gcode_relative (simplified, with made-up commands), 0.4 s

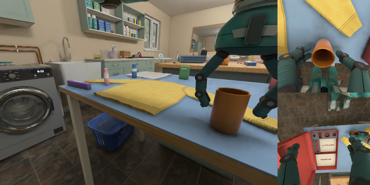R 359 -254 387, 0 0 -100, 0 100 0, 126, tips 0 -75 146, 12 74 147, -12 74 147. L 428 40 58, -1 1 -100, 2 -100 -1, 64, tips 0 41 146, 12 -40 147, -12 -40 147. Base. Head 38 18. Camera 168 58 142, 75 59 -31, 62 -79 0

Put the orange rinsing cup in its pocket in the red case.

T2 G91 G1 X0.3 Y-0.4 Z0.4 A0.0 B0.0 C0.0 S54.0
T2 M100 (thumb) 0.0 -5.3 0.0
T2 M100 (index) 0.0 5.1 0.1
T2 M100 (middle) 0.0 5.1 0.1
